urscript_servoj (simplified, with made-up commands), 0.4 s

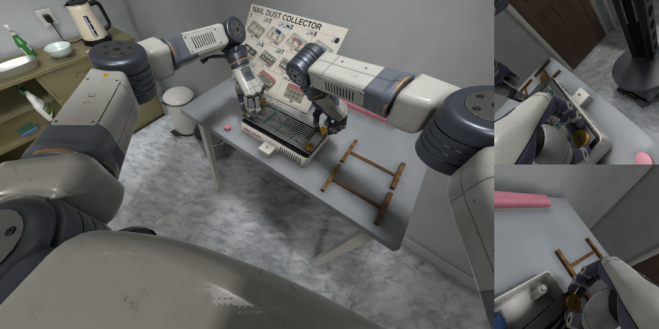R joints 93 -4 -103 55 75 -109 137, 624 -24 94, 1 0 -100, 15 -99 0, 23, tips 13 27 124, 25 65 125, 6 66 125, -10 43 56, -22 41 51. L joints 90 33 -96 51 130 -95 -104, 607 235 96, 0 -1 -100, 52 85 -1, 25, tips 16 -26 124, 24 -66 125, 6 -66 125, -10 -41 61, -22 -39 56. Torso joints 598. Base. Head 23 54. Camera 117 28 520, 54 23 -81, 39 -92 0
right: servoj([1.6281, -0.0679, -1.7903, 0.9667, 1.3122, -1.9043, 2.3954])
right: rq_move(194)
right: set_thumb([0.013, 0.027, 0.124])
right: set_index([0.025, 0.065, 0.125])
right: set_middle([0.006, 0.066, 0.125])
right: set_ring([-0.010, 0.043, 0.056])
right: set_little([-0.022, 0.041, 0.051])
left: servoj([1.5680, 0.5804, -1.6760, 0.8901, 2.2692, -1.6495, -1.8167])
left: rq_move(189)
left: set_thumb([0.016, -0.026, 0.124])
left: set_index([0.024, -0.066, 0.125])
left: set_middle([0.006, -0.066, 0.125])
left: set_ring([-0.010, -0.041, 0.061])
left: set_little([-0.022, -0.039, 0.056])
set_torso([0.598])
set_base([0.000, 0.000, 0.0000])
set_head([0.3983, 0.9486])

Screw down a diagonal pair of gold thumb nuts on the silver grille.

right: servoj([1.7138, 0.2080, -1.8588, 1.4973, 1.0891, -1.4876, 1.8615])
right: rq_move(164)
right: set_thumb([0.015, 0.022, 0.124])
right: set_index([0.024, 0.071, 0.125])
right: set_middle([0.006, 0.072, 0.125])
right: set_ring([-0.010, 0.039, 0.062])
right: set_little([-0.022, 0.039, 0.056])
left: servoj([1.6193, 0.9021, -1.7382, 1.4222, 2.1217, -0.9675, -0.8816])
left: rq_move(163)
left: set_thumb([0.016, -0.022, 0.125])
left: set_index([0.024, -0.071, 0.125])
left: set_middle([0.006, -0.072, 0.125])
left: set_ring([-0.010, -0.041, 0.064])
left: set_little([-0.021, -0.039, 0.059])
set_torso([0.601])
set_base([0.000, 0.000, -0.0004])
